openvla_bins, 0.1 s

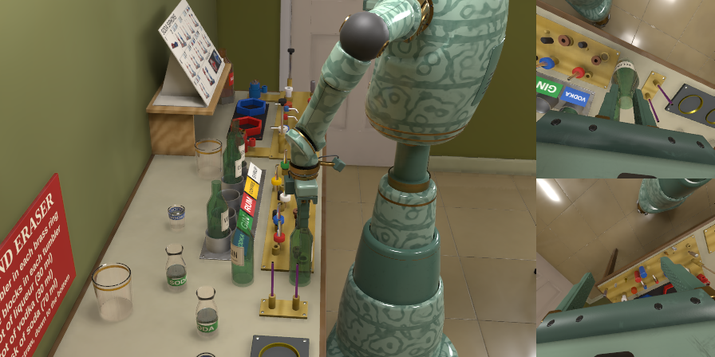R 368 -502 2207, 0 87 49, -41 45 -80, 110. L 82 95 1514, 0 87 50, 10 49 -86, 25. Base. Camera 1011, 1 -87 -50

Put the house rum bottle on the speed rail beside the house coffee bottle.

128 128 128 128 128 128 255 128 128 128 128 128 128 0 128 128 128
